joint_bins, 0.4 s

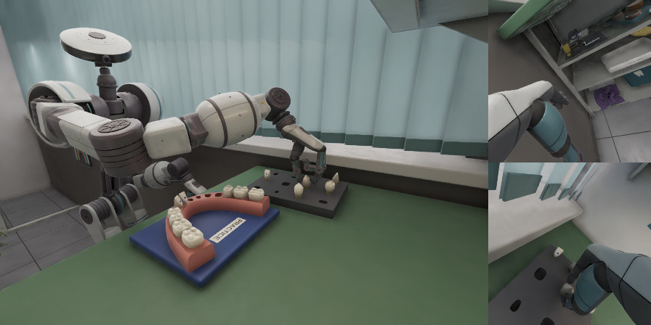R joints 92 22 -74 75 43 -88 56, 883 -69 1156, -2 -15 -99, 98 -17 0, 10, tips 21 36 152, 23 80 154, 9 54 92. L joints -17 3 -12 141 -10 -77 11, 354 126 846, 0 0 -100, -100 0 0, 119, tips 21 14 152, 30 -130 154, 6 -130 154. Torso joints 553. Base. Camera 933 -763 1423, -33 89 -30, 94 34 -4

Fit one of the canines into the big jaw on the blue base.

128 128 128 128 128 128 128 30 128 128 128 128 128 128 128 128 128 128 128 128 128 128 128 128 255 128 128 128 128 128 128 128 128 128 128 128 128 128
